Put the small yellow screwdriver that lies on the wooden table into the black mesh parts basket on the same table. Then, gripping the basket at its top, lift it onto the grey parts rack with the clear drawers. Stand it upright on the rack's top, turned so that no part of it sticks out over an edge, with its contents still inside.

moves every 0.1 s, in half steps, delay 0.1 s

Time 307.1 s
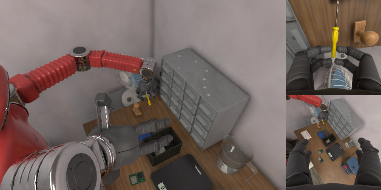C547 R493588308529568567595473487126t518426647i518574647m482574647r482426647e493604211 L500693432496599515404500473008t518513630i518489630m482489630r482510630e421631439

L504422479533516508500
L505432475533518506500
L506438469533520506500
L507444461533522504500e527454471
L509450453528524501500e521442471
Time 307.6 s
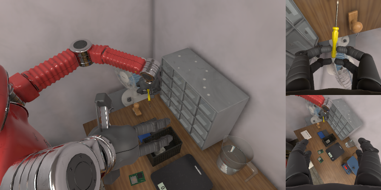C547 R493588308529568567595473487126t518426647i518574647m482574647r482426647e493604211 L502675427496590543401501489008t518513630i518489630m482489630r482510630e428619434

L510456448526528499500e519438472
L510462444522530499500e518446468
L511466440520532500500e518456468
L513472436518532498500
L514474434518534496500
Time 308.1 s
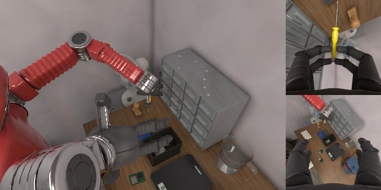C547 R493588307529568567595473487126t518426647i518574647m482574647r482426647e493604211 L505665414510579561401501515008t518513630i518489630m482489630r482510630e433605426

L514476430518534496500
L515480426516534496500
L517484419513534494500
L518486417511536495500
L518488413511536493500
